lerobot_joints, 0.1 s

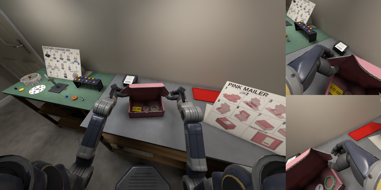R joints 12 6 -15 121 -5 -64 73, 532 -174 971, 63 52 -57, 64 -77 0, 31, tips 15 24 124, 21 69 126, 4 70 126, -13 70 122, -27 72 109. L joints 38 17 -52 111 1 -60 82, 566 124 958, 55 -61 -57, -74 -67 0, 31, tips 15 -24 124, 21 -70 125, 4 -70 126, -12 -71 121, -27 -72 109. Torso joints 562. Base. Head 0 47. Camera 112 0 1423, 68 0 -73, 0 -100 0
{"right_j1.pos": 12.0, "right_j2.pos": 6.4, "right_j3.pos": -14.9, "right_j4.pos": 120.6, "right_j5.pos": -4.8, "right_j6.pos": -64.1, "right_j7.pos": 73.5, "right_grip.pos": 32, "right_thumb_x.pos": 14.8, "right_thumb_y.pos": 23.8, "right_thumb_z.pos": 124.2, "right_index_x.pos": 20.9, "right_index_y.pos": 69.4, "right_index_z.pos": 125.7, "right_middle_x.pos": 4.0, "right_middle_y.pos": 70.0, "right_middle_z.pos": 125.7, "right_ring_x.pos": -12.7, "right_ring_y.pos": 70.4, "right_ring_z.pos": 121.8, "right_little_x.pos": -27.4, "right_little_y.pos": 72.4, "right_little_z.pos": 109.0, "left_j1.pos": 38.4, "left_j2.pos": 17.5, "left_j3.pos": -51.6, "left_j4.pos": 111.3, "left_j5.pos": 0.5, "left_j6.pos": -60.2, "left_j7.pos": 81.8, "left_grip.pos": 33, "left_thumb_x.pos": 14.8, "left_thumb_y.pos": -23.6, "left_thumb_z.pos": 124.4, "left_index_x.pos": 20.8, "left_index_y.pos": -70.0, "left_index_z.pos": 125.5, "left_middle_x.pos": 4.2, "left_middle_y.pos": -69.8, "left_middle_z.pos": 125.8, "left_ring_x.pos": -12.5, "left_ring_y.pos": -71.2, "left_ring_z.pos": 121.4, "left_little_x.pos": -27.2, "left_little_y.pos": -72.4, "left_little_z.pos": 109.5, "t1.pos": 562.5, "forward.pos": 0.0, "left.pos": 0.0, "turn_left.pos": 0.0, "pan.pos": 0.0, "tilt.pos": 47.0}

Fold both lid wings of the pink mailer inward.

{"right_j1.pos": 11.9, "right_j2.pos": 6.9, "right_j3.pos": -15.0, "right_j4.pos": 120.4, "right_j5.pos": -4.8, "right_j6.pos": -64.5, "right_j7.pos": 73.6, "right_grip.pos": 32, "right_thumb_x.pos": 14.8, "right_thumb_y.pos": 23.5, "right_thumb_z.pos": 124.3, "right_index_x.pos": 20.9, "right_index_y.pos": 70.5, "right_index_z.pos": 125.7, "right_middle_x.pos": 4.1, "right_middle_y.pos": 69.6, "right_middle_z.pos": 125.7, "right_ring_x.pos": -12.7, "right_ring_y.pos": 70.9, "right_ring_z.pos": 121.7, "right_little_x.pos": -27.4, "right_little_y.pos": 73.0, "right_little_z.pos": 108.9, "left_j1.pos": 40.2, "left_j2.pos": 16.6, "left_j3.pos": -50.7, "left_j4.pos": 115.0, "left_j5.pos": 1.8, "left_j6.pos": -63.3, "left_j7.pos": 79.8, "left_grip.pos": 33, "left_thumb_x.pos": 14.9, "left_thumb_y.pos": -23.4, "left_thumb_z.pos": 124.5, "left_index_x.pos": 20.7, "left_index_y.pos": -69.6, "left_index_z.pos": 125.4, "left_middle_x.pos": 4.3, "left_middle_y.pos": -70.3, "left_middle_z.pos": 125.8, "left_ring_x.pos": -12.5, "left_ring_y.pos": -71.1, "left_ring_z.pos": 121.0, "left_little_x.pos": -27.5, "left_little_y.pos": -72.6, "left_little_z.pos": 109.5, "t1.pos": 562.4, "forward.pos": -0.2, "left.pos": -0.1, "turn_left.pos": 0.0, "pan.pos": -0.1, "tilt.pos": 47.0}
